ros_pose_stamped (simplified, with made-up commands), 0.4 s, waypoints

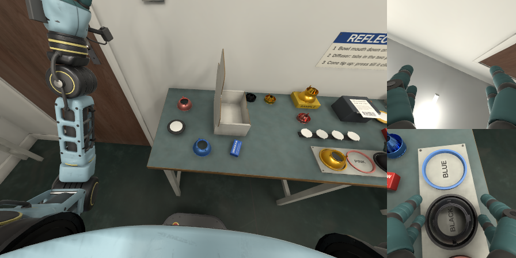R 395 -779 841, -9 -57 -82, -99 15 1, 88, tips 19 -52 131, 19 52 131, -19 52 131, -19 -52 131. L 491 252 1351, 53 -14 83, 41 91 -11, 112, tips 19 66 131, 19 -66 131, -19 -66 131, -19 66 131. Base. Camera 125 3 1363, 58 4 -82, 7 -100 0
right_pose: {position: {x: 0.3951, y: -0.7793, z: 0.8413}, orientation: {x: 0.623, y: -0.722, z: 0.193, w: 0.231}}
right_gripper: {position: 0.0879}
right_thumb: {thumb_x: 0.0186, thumb_y: -0.0520, thumb_z: 0.1311}
right_index: {index_x: 0.0186, index_y: 0.0521, index_z: 0.1314}
right_middle: {middle_x: -0.0186, middle_y: 0.0520, middle_z: 0.1314}
right_ring: {ring_x: -0.0186, ring_y: -0.0521, ring_z: 0.1312}
left_pose: {position: {x: 0.4906, y: 0.2517, z: 1.3514}, orientation: {x: 0.007, y: 0.288, z: -0.215, w: 0.933}}
left_gripper: {position: 0.1117}
left_thumb: {thumb_x: 0.0186, thumb_y: 0.0661, thumb_z: 0.1310}
left_index: {index_x: 0.0186, index_y: -0.0661, index_z: 0.1310}
left_middle: {middle_x: -0.0186, middle_y: -0.0660, middle_z: 0.1311}
left_ring: {ring_x: -0.0186, ring_y: 0.0661, ring_z: 0.1310}
base: {forward: 0.0000, left: 0.0000, turn_left: 0.000}

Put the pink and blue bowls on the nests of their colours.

right_pose: {position: {x: 0.3959, y: -0.7787, z: 0.8408}, orientation: {x: 0.624, y: -0.723, z: 0.192, w: 0.224}}
right_gripper: {position: 0.0887}
right_thumb: {thumb_x: 0.0186, thumb_y: -0.0526, thumb_z: 0.1310}
right_index: {index_x: 0.0186, index_y: 0.0525, index_z: 0.1313}
right_middle: {middle_x: -0.0186, middle_y: 0.0522, middle_z: 0.1313}
right_ring: {ring_x: -0.0186, ring_y: -0.0512, ring_z: 0.1318}
left_pose: {position: {x: 0.5664, y: 0.3169, z: 1.2914}, orientation: {x: -0.457, y: 0.054, z: -0.712, w: 0.530}}
left_index: {index_x: 0.0186, index_y: -0.0662, index_z: 0.1310}
left_middle: {middle_x: -0.0186, middle_y: -0.0662, middle_z: 0.1310}
base: {forward: 0.0000, left: 0.0001, turn_left: 0.000}
